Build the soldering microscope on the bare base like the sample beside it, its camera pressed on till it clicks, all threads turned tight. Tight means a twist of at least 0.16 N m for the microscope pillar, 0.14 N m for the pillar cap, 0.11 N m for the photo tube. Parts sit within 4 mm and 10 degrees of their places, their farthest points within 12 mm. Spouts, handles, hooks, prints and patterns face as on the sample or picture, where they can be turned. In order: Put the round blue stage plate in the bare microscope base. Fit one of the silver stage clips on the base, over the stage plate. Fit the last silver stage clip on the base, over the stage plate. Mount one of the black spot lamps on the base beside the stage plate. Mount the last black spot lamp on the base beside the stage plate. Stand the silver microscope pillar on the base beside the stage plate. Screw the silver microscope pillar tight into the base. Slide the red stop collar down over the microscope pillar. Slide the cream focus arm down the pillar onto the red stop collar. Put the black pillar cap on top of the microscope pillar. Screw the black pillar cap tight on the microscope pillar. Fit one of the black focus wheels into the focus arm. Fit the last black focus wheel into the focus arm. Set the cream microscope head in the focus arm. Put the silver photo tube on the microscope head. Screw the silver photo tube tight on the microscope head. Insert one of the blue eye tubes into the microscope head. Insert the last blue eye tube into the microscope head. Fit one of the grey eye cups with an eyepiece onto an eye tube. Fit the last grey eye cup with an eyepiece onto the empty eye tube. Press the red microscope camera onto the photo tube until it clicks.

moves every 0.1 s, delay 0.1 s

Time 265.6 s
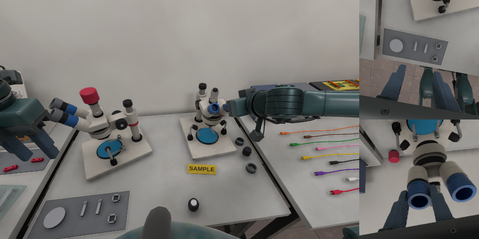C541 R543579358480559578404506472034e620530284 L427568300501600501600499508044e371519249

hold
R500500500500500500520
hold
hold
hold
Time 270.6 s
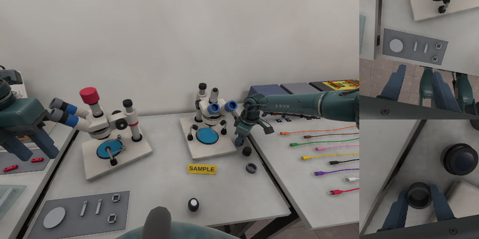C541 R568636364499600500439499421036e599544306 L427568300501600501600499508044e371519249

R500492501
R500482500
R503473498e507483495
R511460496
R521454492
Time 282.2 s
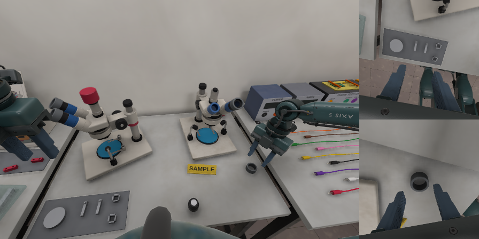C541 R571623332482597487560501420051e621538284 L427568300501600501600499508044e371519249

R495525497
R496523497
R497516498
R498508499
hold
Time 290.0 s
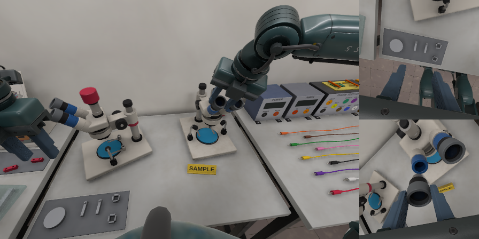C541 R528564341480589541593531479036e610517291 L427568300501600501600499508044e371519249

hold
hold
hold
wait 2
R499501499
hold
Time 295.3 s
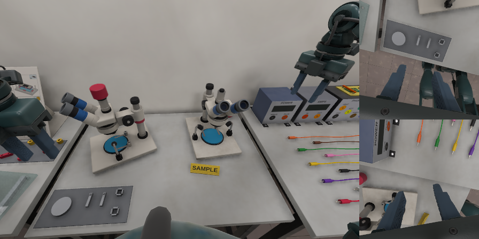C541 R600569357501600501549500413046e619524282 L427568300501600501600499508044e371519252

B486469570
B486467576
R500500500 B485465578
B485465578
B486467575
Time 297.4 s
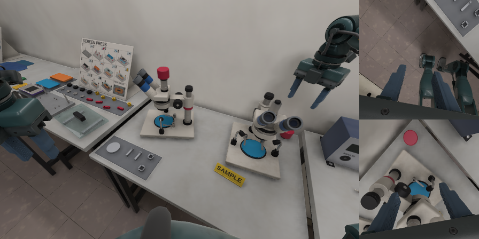C541 R607579361503600504555502416065e619528285 L427568300501600501600499508044e371519249

R519533513503493497500
R519533513503494497500
R518533512503494496500
R517534512503494496500
R515535511502494496500
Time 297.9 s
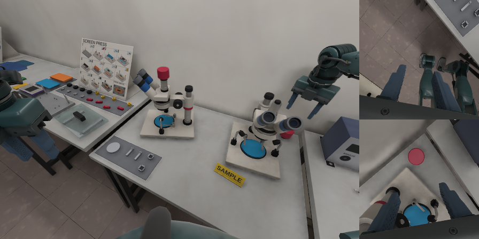C541 R617596368508599509565502424065e618534288 L427568300501600501600499508044e371519249

R514536511502494497500
R512536510503494497500
R510536509503494496500e493511507
R507530507502495497500
R504521505502496498500
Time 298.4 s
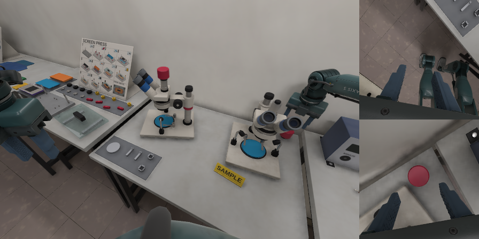C541 R623615373513598514573501431065e614541293 L427568300501600501600499508044e371519249

R503511502
hold
hold
hold
hold
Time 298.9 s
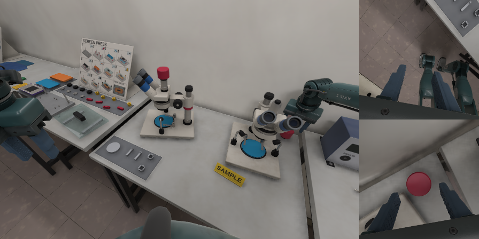C541 R624619373513598516574501433065e614542293 L427568300501600501600499508044e371519249

R501507501
R502516503
R502524504
R503528504
R503524504
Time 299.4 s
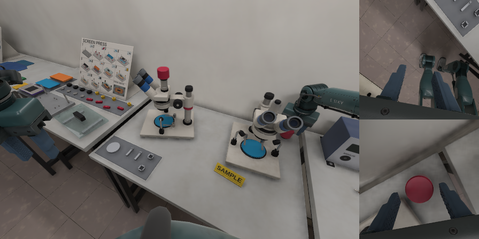C541 R624626374513598516574501433065e612545295 L427568300501600501600499508044e371519249

R503518503
hold
R500503500
hold
R501500500
hold
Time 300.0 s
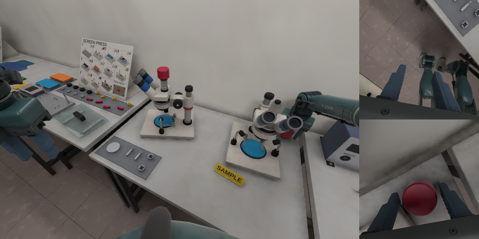C541 R625633375513598516574501433065e609550298 L427568300501600501600499508044e371519249

hold
R500500500500500500460
R500500500500500500460
R500500500500500500460
R500500500500500500460
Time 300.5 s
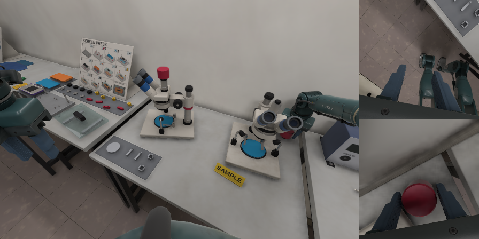C541 R625633376513598516574501433052e609550298 L427568300501600501600499508044e371519249

R499500500500500500490
R500500500500500500490
R500500500500500500490
hold
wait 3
R500497500
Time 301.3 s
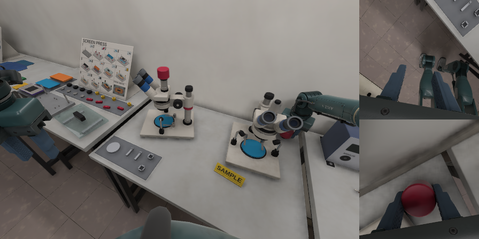C541 R625633375513598516574501433046e609550298 L427568300501600501600499508044e371519249

R500493500
R500485500500502500500
R499477499500504500500
R497468498500506500500
R495463496499508500500
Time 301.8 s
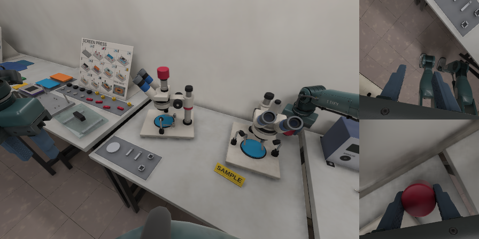C541 R625626375514598515572501430046e610547296 L427568300501600501600499508044e371519249

R491462495499510501500
R489462494500511501500
R486463494500510500500
R485464492500510500500e505480494
R482465492500510500500
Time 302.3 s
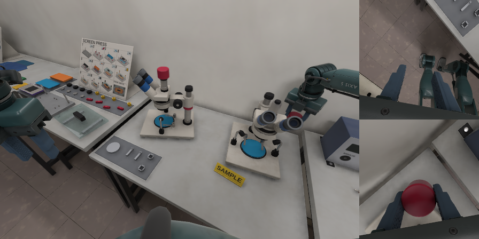C541 R620606373516598513559501419046e615537292 L427568300501600501600499508044e371519249

R481466491500510501500
R480467490500510500500
R479468490500510500500
R477468490500510500500
R476469489500510500500
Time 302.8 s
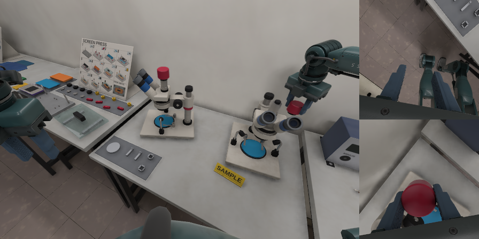C541 R609587367518598510541501409046e617528288 L427568300501600501600499508044e371519249

R475470489500510500500
R475471489500510500500
R474471488500510500500
R473472488500510500500
R473473488500510500500
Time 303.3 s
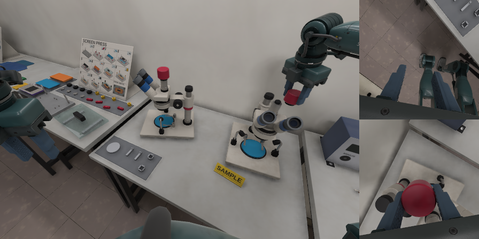C541 R597573362520598507525502403046e616523288 L427568300501600501600499508044e371519249

R472475487500510500500e493485502
R471478487501510499500
R473483488501509499500
R480494491500507500500
R489503495500504500500
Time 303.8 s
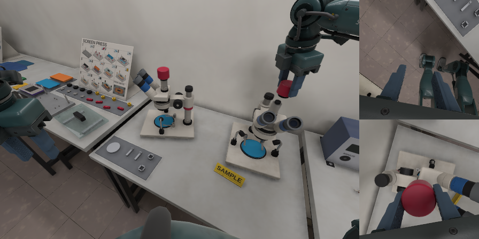C541 R583562355522597505508503400046e612517289 L427568300501600501600499508044e371519249

R496505498
R499502500
hold
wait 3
R501504500
R501509500
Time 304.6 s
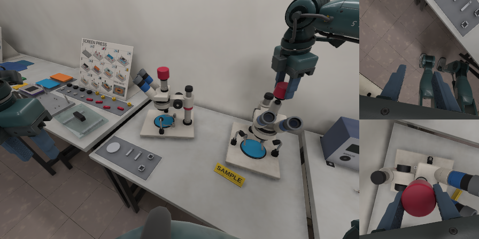C541 R581564354523597505506503400046e612517290 L427568300501600501600499508044e371519249

R501511500
R500509501499500501500
R500509501
R500509500500500500500
R500509500
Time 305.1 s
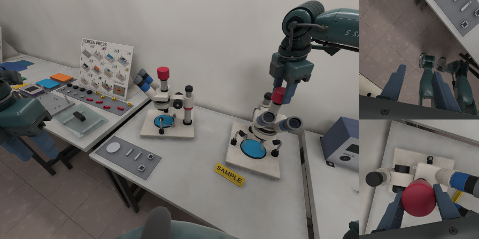C541 R581569355522598504506502400046e612519290 L427568300501600501600499508044e371519249

R501512500
R501515500
R501518500
R501518501
R501517501
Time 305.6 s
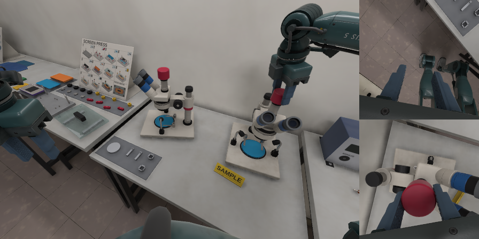C541 R582569355522597505506504400046e613520291 L427569300501600501600499508044e371519250

R501512501
R501506500
R501501500
R501497500
hold
R500496500
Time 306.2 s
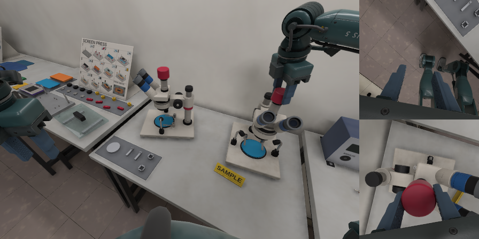C541 R581569355522598504506503400046e613519290 L427568300501600501600499508044e371519249

hold
hold
R498497500
R497497501
R495498502500499500500
R493499502500498500500
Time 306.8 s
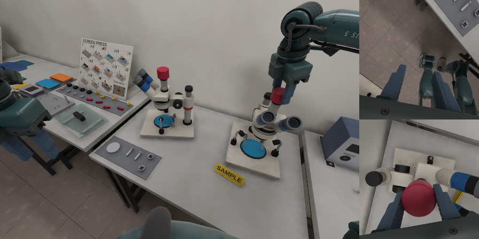C541 R581569355522597504506502400046e612519291 L427568300501600501600499508044e371519249

R493499502
R494500502
hold
hold
R499500500
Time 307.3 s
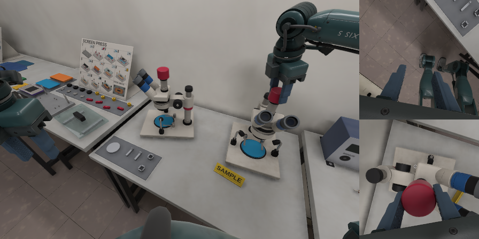C541 R579569356523597504507502400046e611519292 L427568300501600501600499508044e371519249

R501500499
R501500499
hold
hold
R500500500500500500512
hold
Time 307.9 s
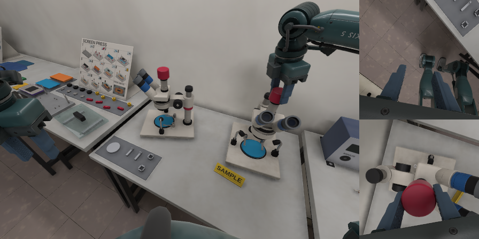C541 R580569355522597504508503400046e611519291 L427568300501600501600499508044e371519249

hold
hold
R500500500
R499497500
R498491499
R495481499e496491500
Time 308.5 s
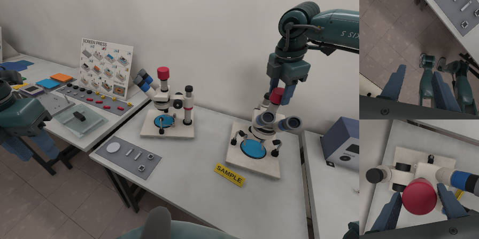C541 R580568355522597504508503400058e611519291 L427568300501600501600499508044e371519249

R494472498500500501500e494485499
R494463494500500502500
R496459487499500503500
R503471476499500503500
R512489467499500503500
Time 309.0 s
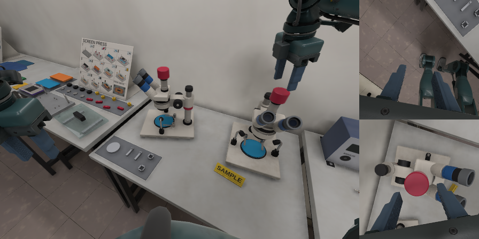C541 R577551351520598504508502400058e611512288 L427568300501600501600499508044e371519249

R519510461499500503500
R522524460499500504500
R523534461499500504500
R523538463499500504500
R522541466499500503500
